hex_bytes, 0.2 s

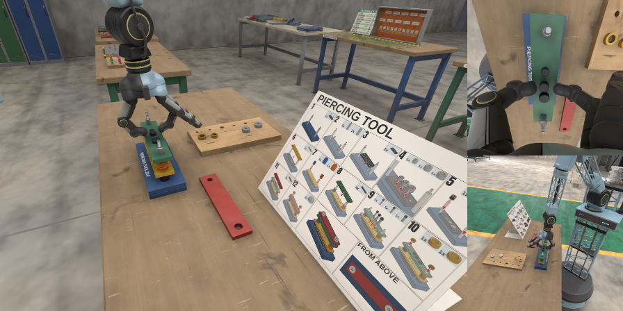R -225 349 666, 4 100 2, 91 -4 40, 28, tips 0 -27 158, 30 123 159, 0 25 160, -30 125 157. Base. Camera 471, 1 54 84, 100 -1 0

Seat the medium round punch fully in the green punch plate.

8037F3848800800800CFF800800800800800800800800800800800800800800800
